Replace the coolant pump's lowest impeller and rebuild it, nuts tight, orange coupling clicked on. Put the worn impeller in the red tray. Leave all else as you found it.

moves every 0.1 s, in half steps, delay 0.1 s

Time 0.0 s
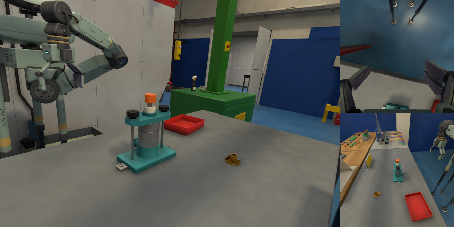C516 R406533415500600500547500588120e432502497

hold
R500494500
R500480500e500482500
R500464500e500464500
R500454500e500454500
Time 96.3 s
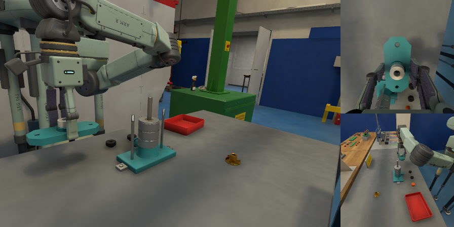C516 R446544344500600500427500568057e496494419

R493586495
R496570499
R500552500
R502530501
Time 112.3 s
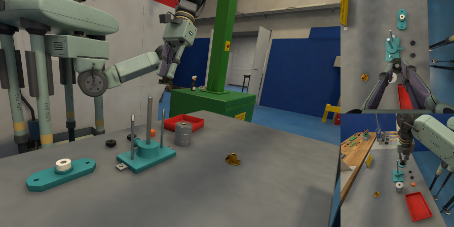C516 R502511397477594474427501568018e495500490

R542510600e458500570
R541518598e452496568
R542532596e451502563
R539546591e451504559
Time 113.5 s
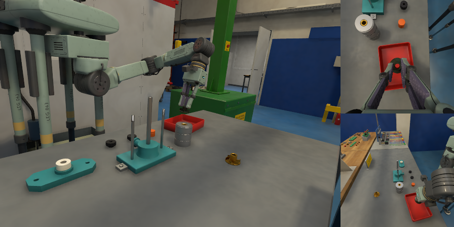C516 R521547441477594475427500568018e474511520

R501558503
R501536503
R500524500
hold
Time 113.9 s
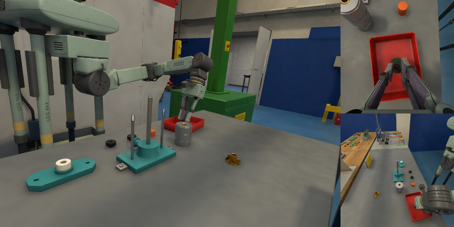C516 R521560442477594475427500568018e474519521

R500502500
hold
hold
R500502500500500500514
hold
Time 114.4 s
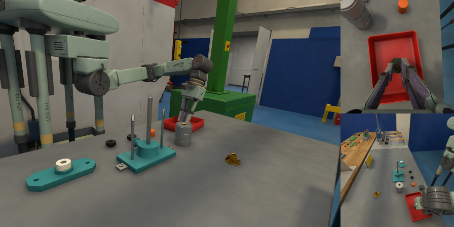C516 R521561442477594475427500568018e474519522

hold
hold
hold
hold
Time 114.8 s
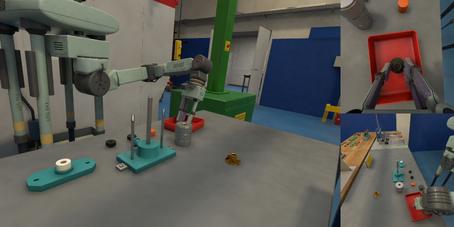C516 R521562442477594475427500568032e474520522

R500492500
R500480500
R501462498500498500500
R503442492
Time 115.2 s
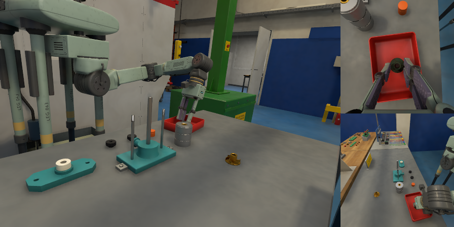C516 R521557442477594474426500568032e474518521

R509430482500496500500
R517428466500496500500e524452468
R524440445500496500500
R533456427500494500500
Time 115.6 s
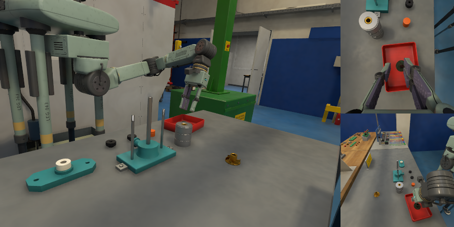C516 R524543435478594474425500566032e479508515

R540476414500494500500
R543492405500494500500
R544498401500494500500
R544502401501494498500
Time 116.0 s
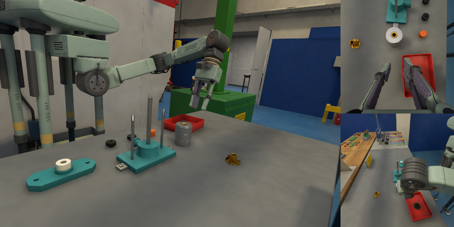C516 R533540416478594474422499562032e491505499

R548500398499494497500
R547502400498494499500
R546502404498494499500
R542504407499494497500
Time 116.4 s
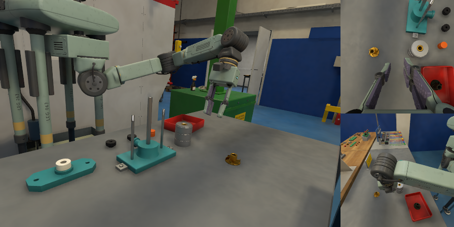C516 R542540397479594473420499560032e499504485

R540510414499494497500
R538524420501494498500
R531544437501494498500
R522562457
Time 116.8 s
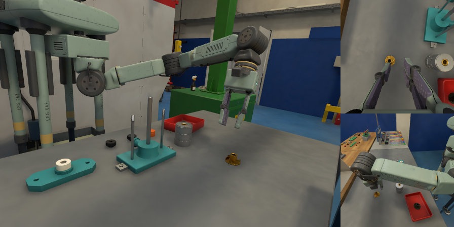C516 R550543379480594472418499557032e505505465

R515564476499496497500
R506552489498496499500e503516503
R501530496e500506506
Re501504504
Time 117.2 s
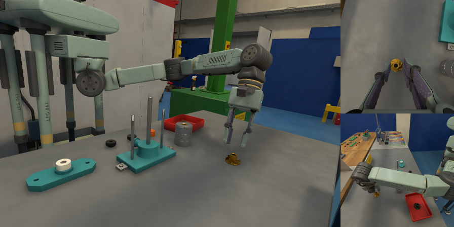C516 R552555374481594471416500554032e507510461

hold
hold
hold
R504518501
R506534502
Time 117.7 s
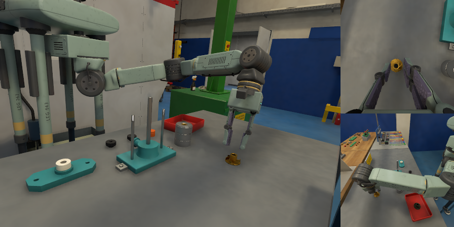C516 R552555374481594471416500554032e507511461

R506538502
R502530501
R500518500
hold
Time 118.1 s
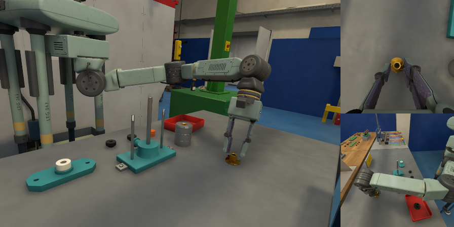C516 R553562374481594471416500554032e508515462

hold
R500498500500500500468
hold
hold
hold
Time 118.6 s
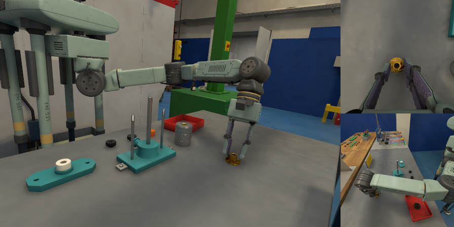C516 R553563374481594471416500554032e508515462

hold
hold
hold
hold
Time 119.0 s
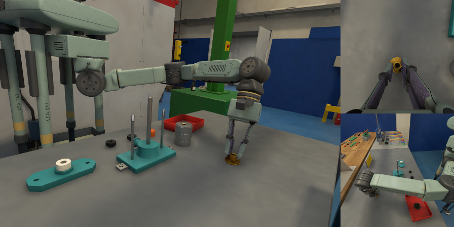C516 R553562374481594471416500554019e508514462

hold
hold
hold
hold
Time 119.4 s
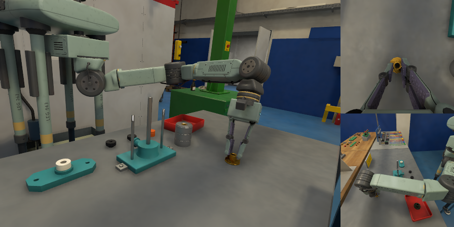C516 R553562374481594471416500554019e508514462

R500488500
R498470499
R496438499500502500500
R492414499500504500500
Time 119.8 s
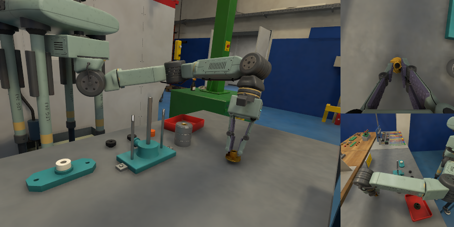C516 R553558374481594471416500554019e507513461

R485398499500506500500
R475392497500506500500
R463396497502506501500
R450402497502506501500
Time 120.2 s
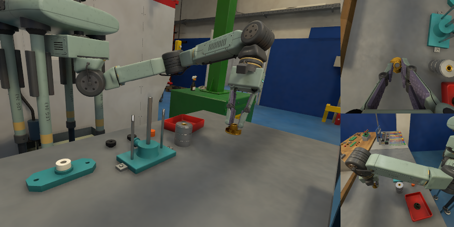C516 R548534374480594472419500558019e505501458

R436410496500506500500
R423422495500506500500
R410438495499506502500
R402452494499506502500
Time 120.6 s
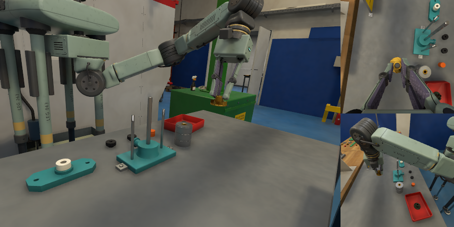C516 R534518373480594473421501561019e501494460

R394464493499506502500e490490526
R391474494499506502500e496500524
R389486494499506502500e494496523
R391494494501506503500e499502515
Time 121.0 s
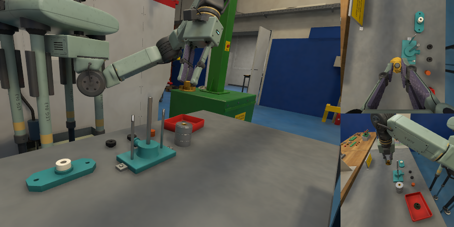C516 R512511372479594474424501564019e499490466

R400502493501506503500e507518505
R417510495499506502500e508518503
R448518496
R473520499499502502500
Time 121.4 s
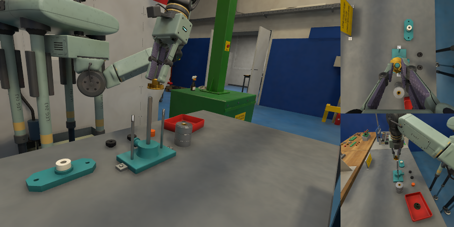C516 R492512371478594475426501568019e499491468

R492514499
hold
hold
hold
R502508501
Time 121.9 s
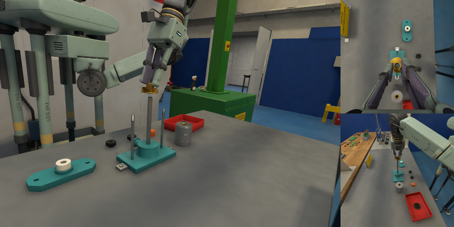C516 R490515371477594475427500568019e499493469

R502518501
R502524501
R500526500
R500536500
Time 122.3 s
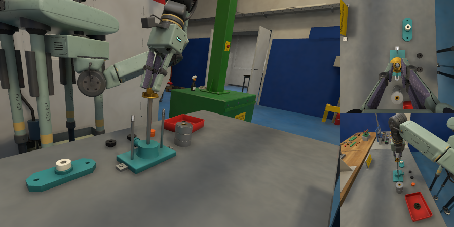C516 R491519371477594475427500568019e500495470

R500548500
R500556500
R500558500
R500562500
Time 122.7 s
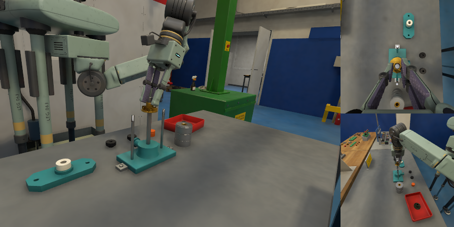C516 R491529371477594475427500568019e501499472

R500562500
R500560500
R500560500
R500550500
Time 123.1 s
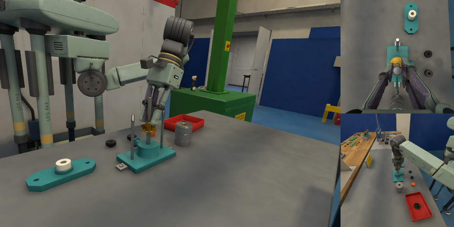C516 R491544371477594475427500568019e503507474

R500544500
R500532500
R500524500
hold
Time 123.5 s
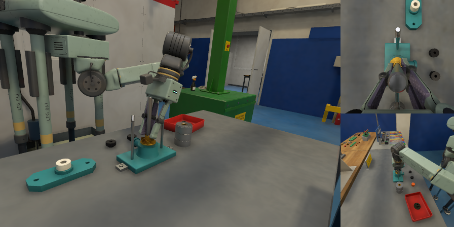C516 R491551371477594475427500568019e504511475

hold
R500502500
hold
R500502500500500500515
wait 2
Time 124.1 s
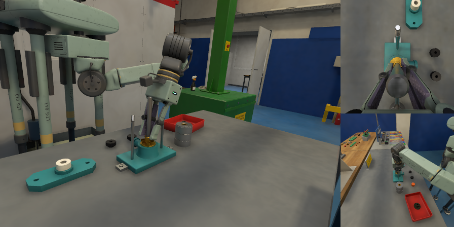C516 R491551371477594475427500568023e504511475

hold
R500498500
R500488500
R500472500
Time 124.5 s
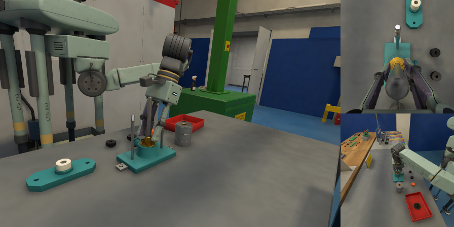C516 R491551371477594475427500568034e504511475

R500444500
R500420500
R500406500
R500400500
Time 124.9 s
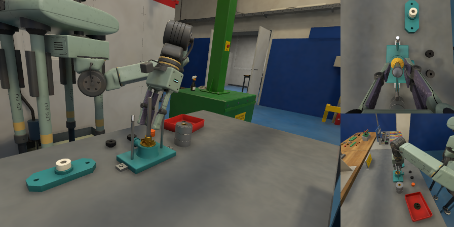C516 R491541371477594475427500568034e503506474

R500412500e487452484
R500428500
R504448506
R510460512500500500538
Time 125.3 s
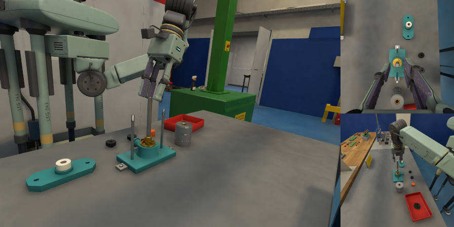C516 R491522371477594475427500568034e501496471

R528472529
R544482548
R560496564
R569510574
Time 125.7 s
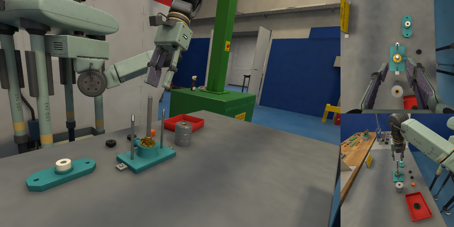C516 R496515377477594475427500568048e499495474

R569528574
R564544570
R553564560
R542582547e495548543
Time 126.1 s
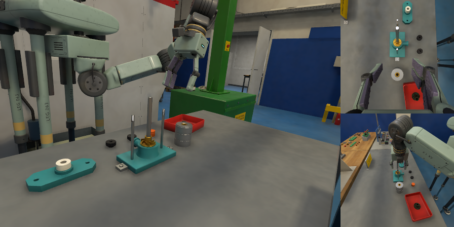C516 R512522394477594474427500568072e498506487

R528588529e497546533
R517586517
R508562507
R503538503
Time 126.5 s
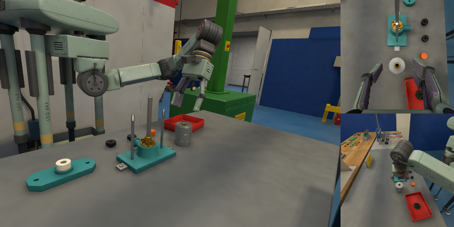C516 R517540400477594475427500568072e498515493

R499518502
hold
hold
hold
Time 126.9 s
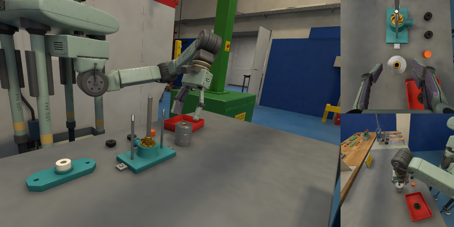C516 R517543400477594475427500568072e498517493

R502514501
R502530501
R502550501
R502564501
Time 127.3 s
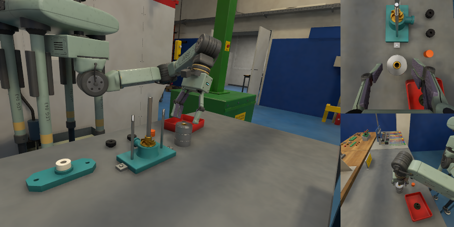C516 R518549400477594475427500568072e498520494

R500570500
R500564500
R500550500
R500532500
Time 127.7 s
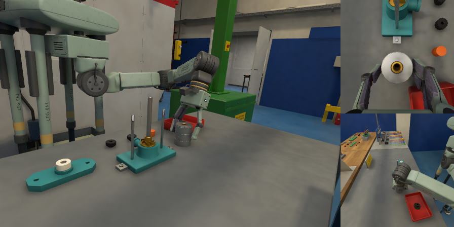C516 R518562400477594475427500568072e497526496

R500514500
hold
hold
R500500500500500500460
R500500500500500500460
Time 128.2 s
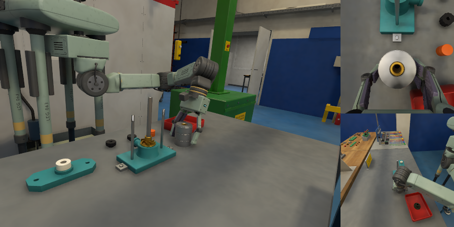C516 R518564400477594475427500568072e497528496

R500500500500500500460
R500500500500500500460
R500500500500500500460
R500500500500500500490
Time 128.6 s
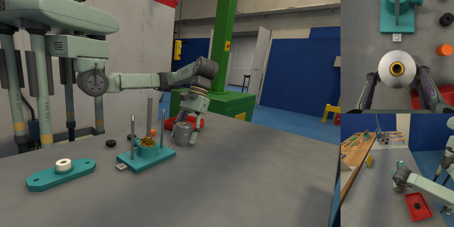C516 R518564400477594475427500568057e497528496

R500500500500500500490
R500500500500500500490
hold
hold
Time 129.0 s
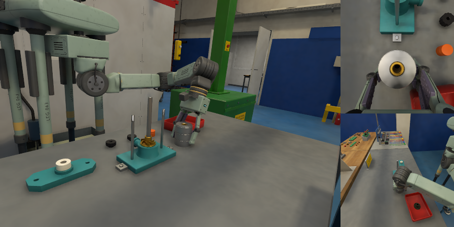C516 R518564400477594475427500568057e497528496

hold
hold
R500486500
R500468500
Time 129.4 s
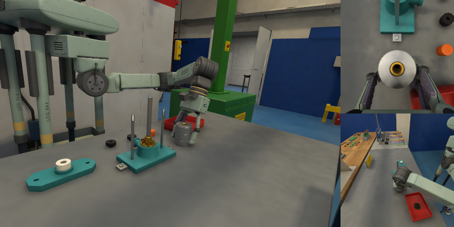C516 R518564400477594475427500568057e497528496

R498436499
R495406496
R492390493
R488388487
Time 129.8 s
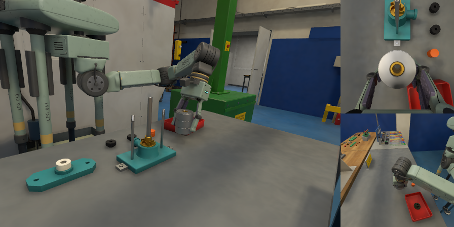C516 R517550400477594475427500568057e498522495

R482386481
R474390471
R463400461
R455410449
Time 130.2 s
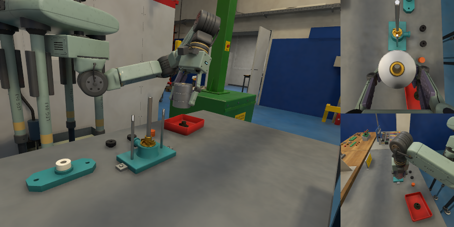C516 R513528395477594475427500568057e498509489

R443426439e501444449
R437444432e500448447
R439466433e503464452
R443480439e504476455
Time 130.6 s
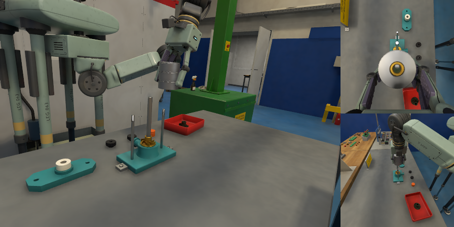C516 R500514382477594476427500568057e499497478

R454494451e504488465
R466502464e503492475
R480510478e502498488
R490516488e503506497
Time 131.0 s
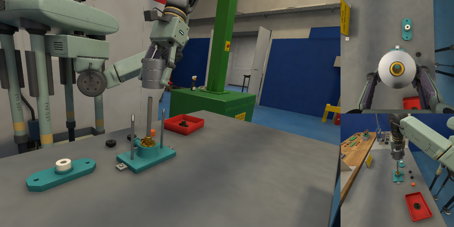C516 R491514372477594475427500568057e499493470

R495512496e504508501
Re502504501
hold
hold
hold
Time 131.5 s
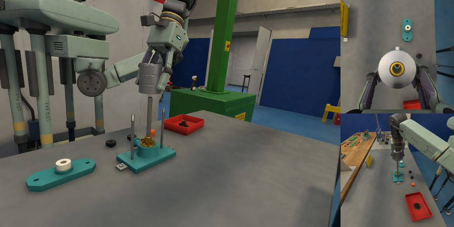C516 R490517371477594475427500568057e500494469

R501504503
R501512503
R501520503499500502500
R502522501
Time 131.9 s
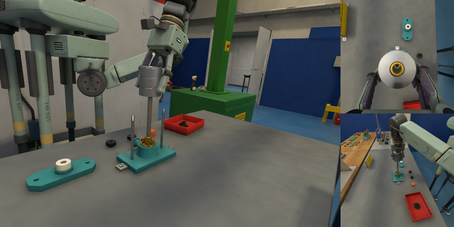C516 R490519371477594475427500568057e500495470

R502524501
R499522502
R499522502
R499522502
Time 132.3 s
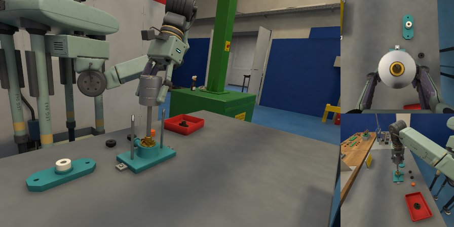C516 R491526371477594475427500568057e502499471

R500524500
R500524500
R499524502
R499526502
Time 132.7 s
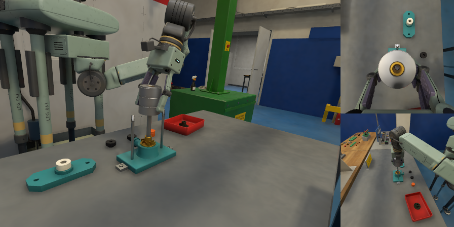C516 R490532371477594475427500568057e502502472

R502538501
R500548500e503518510
R500554500
R499552502
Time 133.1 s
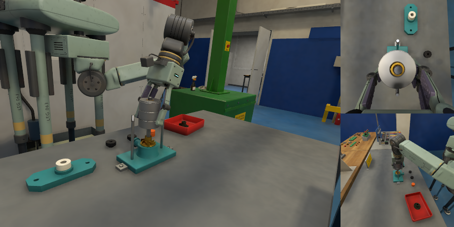C516 R491543371477594475427500568057e503506474

R501546503
R499538502
R501528503
R499518502
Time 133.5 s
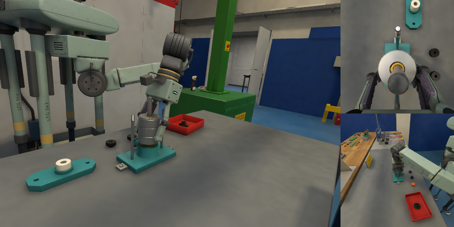C516 R491552371476594475427500568057e504511475

hold
hold
R500498500
hold
R500502500500500500515
